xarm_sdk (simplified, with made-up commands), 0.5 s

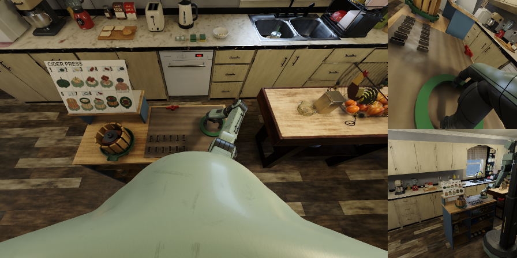R 636 -120 865, -8 1 -100, 45 89 -3, 43, tips 16 13 149, 27 109 151, 7 40 99, -16 110 144. Base. Camera 97 2 1743, 50 1 -87, 3 -100 0
arm.set_servo_cartesian([636.3, -120.3, 865.4, -178.6, -4.7, 152.9])
arm.set_gripper_position(314)
arm.move_thumb(15.9, 13.1, 148.7)
arm.move_index(26.8, 109.1, 150.6)
arm.move_middle(7.2, 40.3, 98.8)
arm.move_ring(-15.7, 109.8, 144.3)
base.move(0.0, 0.0, 0.0)

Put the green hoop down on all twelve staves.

arm.set_servo_cartesian([636.7, -119.9, 846.8, -178.5, -4.4, 153.0])
arm.set_gripper_position(316)
arm.move_thumb(16.0, 12.9, 148.7)
arm.move_index(26.9, 109.0, 149.6)
arm.move_middle(7.2, 40.6, 98.0)
arm.move_ring(-15.7, 113.0, 145.2)
